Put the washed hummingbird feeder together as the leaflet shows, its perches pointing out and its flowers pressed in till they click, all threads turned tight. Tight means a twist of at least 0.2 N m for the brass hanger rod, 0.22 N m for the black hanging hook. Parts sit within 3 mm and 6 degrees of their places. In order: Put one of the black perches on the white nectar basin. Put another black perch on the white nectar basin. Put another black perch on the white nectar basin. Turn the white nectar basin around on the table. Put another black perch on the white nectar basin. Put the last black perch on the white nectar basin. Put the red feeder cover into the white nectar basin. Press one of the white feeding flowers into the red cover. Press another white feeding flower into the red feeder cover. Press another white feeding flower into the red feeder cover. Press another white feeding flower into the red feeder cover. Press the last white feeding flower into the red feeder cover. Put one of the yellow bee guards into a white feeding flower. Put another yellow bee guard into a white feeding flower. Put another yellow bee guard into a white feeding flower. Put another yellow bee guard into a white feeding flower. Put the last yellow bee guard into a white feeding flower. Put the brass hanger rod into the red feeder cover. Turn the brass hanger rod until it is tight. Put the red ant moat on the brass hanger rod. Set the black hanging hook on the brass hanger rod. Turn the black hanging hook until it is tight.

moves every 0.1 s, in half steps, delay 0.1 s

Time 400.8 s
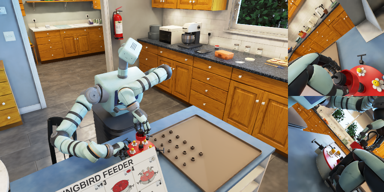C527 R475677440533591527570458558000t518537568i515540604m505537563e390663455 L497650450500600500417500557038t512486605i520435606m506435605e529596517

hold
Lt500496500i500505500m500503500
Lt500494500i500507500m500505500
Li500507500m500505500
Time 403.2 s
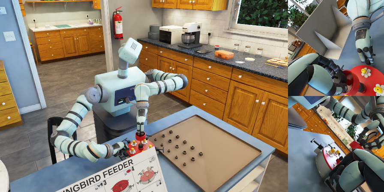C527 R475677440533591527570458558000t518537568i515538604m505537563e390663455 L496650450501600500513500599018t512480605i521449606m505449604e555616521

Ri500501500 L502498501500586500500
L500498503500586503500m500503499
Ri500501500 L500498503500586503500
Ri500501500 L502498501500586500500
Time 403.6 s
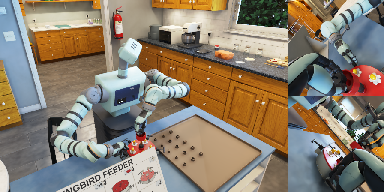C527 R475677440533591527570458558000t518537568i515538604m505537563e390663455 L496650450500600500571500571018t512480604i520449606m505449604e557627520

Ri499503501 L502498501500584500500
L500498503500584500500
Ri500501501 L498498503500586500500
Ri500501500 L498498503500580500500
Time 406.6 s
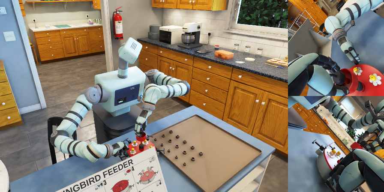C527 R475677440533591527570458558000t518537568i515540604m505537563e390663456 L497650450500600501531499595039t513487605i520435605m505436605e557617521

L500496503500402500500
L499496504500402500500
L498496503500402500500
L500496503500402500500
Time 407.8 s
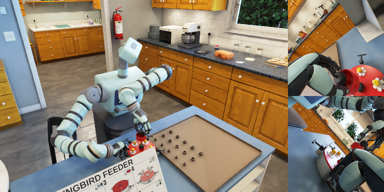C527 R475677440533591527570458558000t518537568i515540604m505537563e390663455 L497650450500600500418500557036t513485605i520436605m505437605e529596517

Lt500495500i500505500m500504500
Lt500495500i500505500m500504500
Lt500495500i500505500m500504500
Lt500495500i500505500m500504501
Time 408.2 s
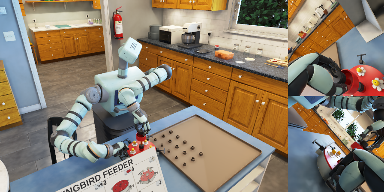C527 R475677440533591527570458558000t518537568i515540604m505537563e390663455 L497650450500600500418500557025t513480605i520443605m505442605e529596517

Lt500500499i500505500m500504501
Lt500501500i500501500m500505500
Lm500506500
Lt500497499i500503499m500501499
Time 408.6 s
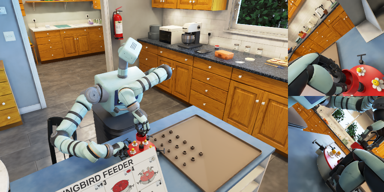C527 R475677440533591527570458558000t518537568i515540604m505537563e390663455 L497650449500600500418500557022t513480605i520445606m505447606e529596517

Lt500492499i500505499m500502499
Lt500492498
Lt500492498m500503498
L500496503499506502500t501492498i499505499m500504498
L500498503500536500500
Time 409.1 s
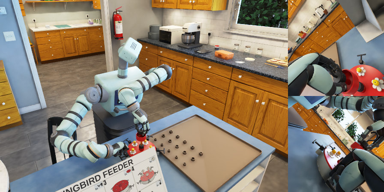C527 R475677440533591527570458558000t518537568i515540604m505537563e390663455 L497650449500600500419500558019t513478604i520446606m505446605e530596517

L500498503500568500500
L502496504502582501500
L502496504500586500500t499491498i499506498
Ri500502501 L500498503499586502500t499489498
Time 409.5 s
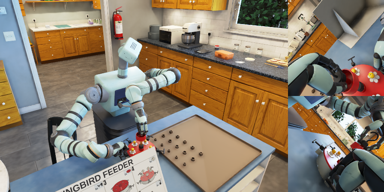C527 R475677440533591527570458558000t518537568i514540604m505537563e390663455 L497650449500600500464500593019t514478604i520446606m505447605e546604519

L500496503499586502500t498489497m500504498
L499496504500586500500
Ri500499500 L499498504500586500500
Ri500498499 L500498503502586501500
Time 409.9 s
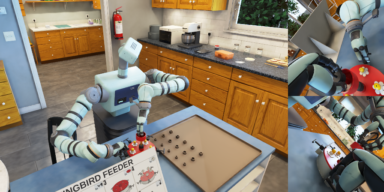C527 R475677440533591527570458558000t518537568i514542605m505537563e390663455 L496650449501600500528500596018t513477604i520446606m505446605e557618521

L500496503500586503500
L500496503499586502500
L500498503500586500500
Ri500499500 L498498503500586500500
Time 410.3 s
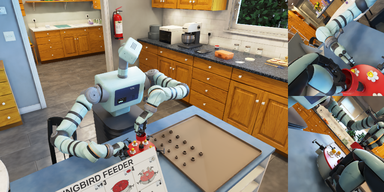C527 R475677440533591527570458558000t518537568i515540604m505537563e390663455 L496650449500600500581499558018t513477604i520446606m505446605e555627519

L498498503500586500500
Ri500499500 L499496504500586500500
Ri500501500 L499498504500580500500
L499498504498550499500
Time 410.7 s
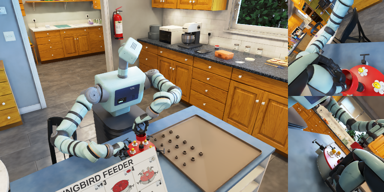C527 R475677440533591527570458558000t518537568i515539604m505537563e390663455 L496650449499600501600501498018t513477604i520446605m505446605e540627512

hold
hold
Ri500501500
hold
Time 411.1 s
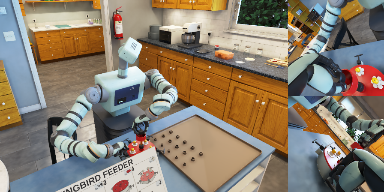C527 R475677440533591527570458558000t518537568i515538604m505537563e390663455 L496650449500600500600500491018t513477604i520446605m505446605e538626512

Ri500501500
Ri500501500 Lt500492498i499505499m500504499
Lt500497500i500502500m500501500
Ri500501500 Lt500501500i500499500m500499500
Lt500501500i500499500m500499500
Ri500501500 Lt500502500i500498500m500498500
Lt500502500i500497500m500497500
Ri499500500 Lt500505500i500493500m500494500
Lt500506500i500492500m500492500
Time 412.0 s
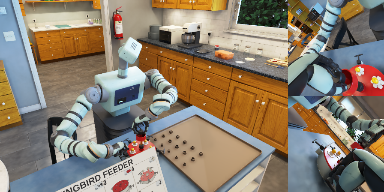C527 R475677440533591527570458558000t518537568i515537604m505537563e390663455 L496650449500600500600500491027t513481604i520442606m505442605e538626512

Ri500501501
Ri500502501
Ri500503501
hold
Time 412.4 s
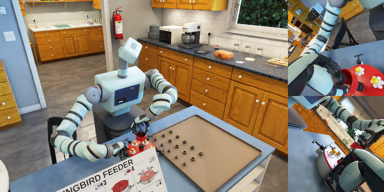C527 R475677440533591527570458558000t518537568i515539604m505537563e390663455 L496650449500600500600500491037t513485604i520436606m505436605e538626512

L499496504500494500500
L502496507500458500500
L504496508500422500500
L507498508499406502500
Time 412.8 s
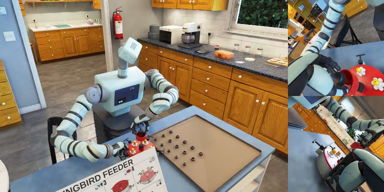C527 R475677440533591527570458558000t518537568i515539604m505537563e390663455 L496650450501600501598499522037t513486604i520436606m505436605e548628515

L504496505499402502500
L499496504499402502500
L498496503499402502500e525466516
L498496503499402502500
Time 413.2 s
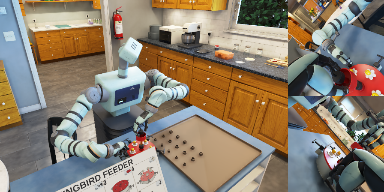C527 R475677440533591527570458558000t518537568i515539604m505537563e390663455 L496650450501600500556499583037t513486604i520436606m505436605e558623521

L500498503499402502500
L500496503499402502500
L499496504499402502500
L498496503500402500500
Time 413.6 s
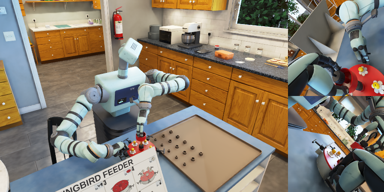C527 R475677440533591527570458558000t518537568i515539604m505537563e390664455 L497650450500600500494500600037t513486604i520436606m505436605e552608521

L500496503500402500500
L500496503500402500500
L500496503500408500500
L499494504500442500500
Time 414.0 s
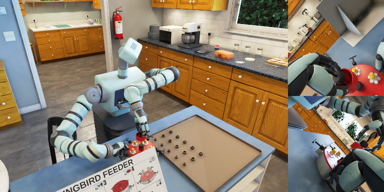C527 R475677440533591527570458558000t518537568i515539604m505537563e390664455 L497650450499600500428500570037t513486604i520436606m505436605e532596518

hold
hold
L502498504
hold
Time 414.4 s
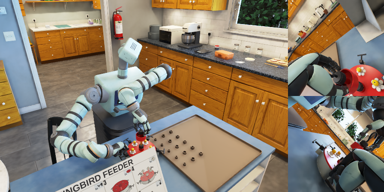C527 R475677440533591527570458558000t518537568i515539604m505537563e390664455 L497650450500600499418500557037t513486604i520436606m505436605e529595518

hold
L498498503
hold
hold
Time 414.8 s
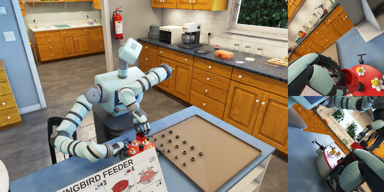C527 R475677440533591527570458558000t518537568i515539604m505537563e390664455 L496650450500600500418500557037t513486604i520436606m505436605e529595517

Lt500496500i500504500m500503500
Lt500494500i500507500m500505500
hold
Lt500495500i500507500m500505500
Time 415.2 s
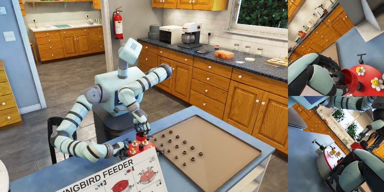C527 R475677440533591527570458558000t518537568i515539604m505537563e390664455 L496650450500600500418500557029t513482604i520440606m505439605e529595517

Lt500496500i500507500m500505500
Lt500496500i499503499m500505500
Lt500496500i499501499m500505500
Lt500501500m500505500
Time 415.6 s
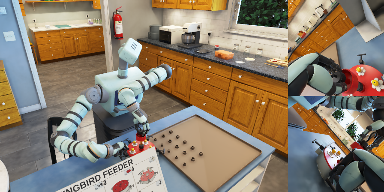C527 R475677440533591527570458558000t518537568i515539604m505537563e390664455 L496650450500600500418500557021t513478605i520444606m505445605e529595517

Lt500499500i500503500m500501500
Lt500494499i500505499m500502499
Lt501491498i499506499m500502498
hold
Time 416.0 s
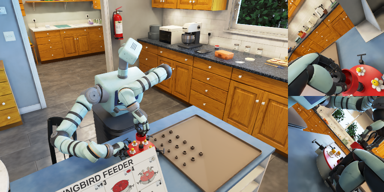C527 R475677440533591527570458558000t518537568i515539604m505537563e390664455 L496650450500600500418500557019t513477605i520445606m505446606e529595517

L500498503500506500500t500491498i499506499m500504499
L500498503500536500500i499507498m500504499
L500496503500568500500
L500498503500582500500
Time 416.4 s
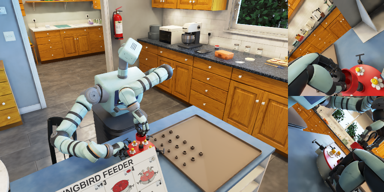C527 R475677440533591527570458558000t518537568i515539604m505537563e390664455 L496650450500600500430500571018t513477605i520445606m505446605e537598518

L500498503500586500500t500490497i499507498m500505498
Ri499502501 L500496503500586500500t501488497i499508498
L500498503499586502500
L500498503499586502500
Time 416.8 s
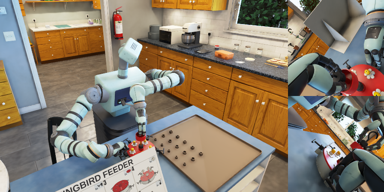C527 R475677440533591527570458558000t518537568i515540605m505537563e390664455 L496650450500600501488499599018t513477605i520445606m505447605e553610521

L500496503500586500500
L500498503500586500500
L500498503500586500500
Ri500499500 L499498502500586500500
